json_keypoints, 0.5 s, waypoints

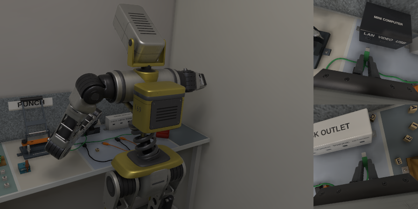R 491 -267 51, 40 2 -92, 6 -100 0, 13. L 466 106 52, 61 3 -80, 5 -100 0, 13. Base. Camera -860 550 707, 78 -54 -32, -54 -84 8
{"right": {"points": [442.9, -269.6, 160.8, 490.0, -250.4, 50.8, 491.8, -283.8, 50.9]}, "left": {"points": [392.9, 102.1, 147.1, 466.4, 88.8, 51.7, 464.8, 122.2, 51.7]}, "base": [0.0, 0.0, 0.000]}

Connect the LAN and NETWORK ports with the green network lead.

{"right": {"points": [449.5, -269.3, 159.7, 496.9, -256.8, 49.8, 498.0, -277.1, 49.8]}, "left": {"points": [400.2, 104.0, 145.9, 473.4, 96.7, 50.5, 472.5, 117.0, 50.5]}}
